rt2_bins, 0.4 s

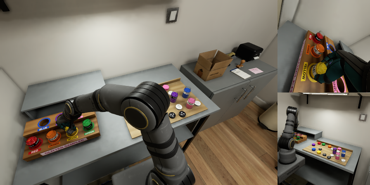R 428 322 926, 0 0 -100, 55 83 0, 36, tips 13 14 104, 18 62 105, 3 62 105. Base. Camera 15 129 1485, 65 -27 -71, -38 -93 0

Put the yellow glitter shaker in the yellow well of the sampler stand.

0 128 128 128 128 128 128 124 127 111 131 129 139 130 127 136 130 128 128 128
